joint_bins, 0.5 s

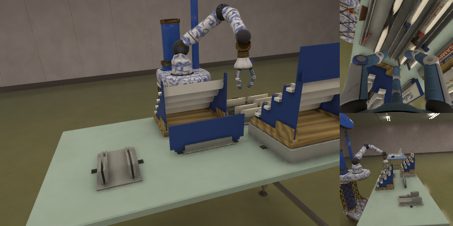R joints -71 51 -65 104 54 58 -13, 491 201 153, 7 0 -100, 100 -2 7, 43, tips 0 -29 147, 25 15 147, -25 14 147. Torso joints 523. Base. Camera 1552 -500 492, -90 24 -36, 28 96 -7

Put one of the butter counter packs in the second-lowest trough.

127 164 144 66 134 143 182 76 128 128 128 128 128 128 128 128 128 128 128 128 128
